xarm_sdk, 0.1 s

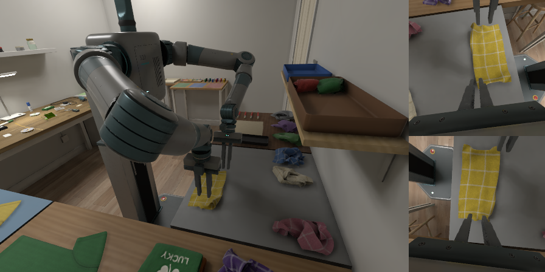R 401 -220 824, 0 0 -100, 100 -4 0, 29. L 450 -17 813, 0 -36 -93, -100 -2 1, 13. Camera 591 -769 1377, -27 85 -46, 96 28 -5
right.set_servo_cartesian([401.2, -219.7, 824.0, -179.9, -0.1, 87.9])
right.set_gripper_position(190)
left.set_servo_cartesian([449.7, -16.8, 813.5, 179.6, -21.1, -88.9])
left.set_gripper_position(84)

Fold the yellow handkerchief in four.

right.set_servo_cartesian([401.7, -223.9, 824.1, -179.9, 0.2, 89.8])
left.set_servo_cartesian([447.2, -21.4, 810.6, 180.3, -21.7, -90.2])
